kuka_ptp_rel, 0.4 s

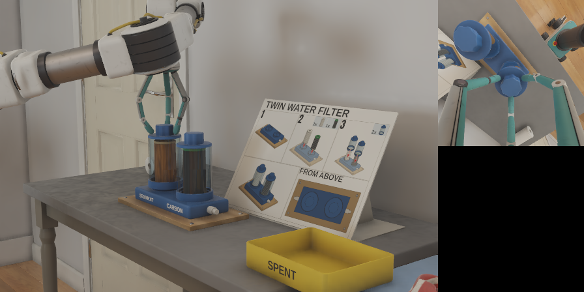R joints 118 56 -93 100 -77 101 120, 512 -237 198, 0 0 -100, -25 97 0, 57, tips 0 -35 200, 30 17 199, -30 18 199. Torso joints 249. Camera -491 -1642 444, 64 75 -17, 76 -65 -1

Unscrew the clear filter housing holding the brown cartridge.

PTP_REL {A1 -0.27, A2 0.05, A3 0.24, A4 -0.08, A5 -0.03, A6 0.09, A7 -2.94}
GRIP(43.7)
SET_thumb({thumb_x 0.0, thumb_y 9.0, thumb_z 0.0})
SET_index({index_x -5.8, index_y -2.5, index_z 0.0})
SET_middle({middle_x 5.5, middle_y -4.3, middle_z 0.0})
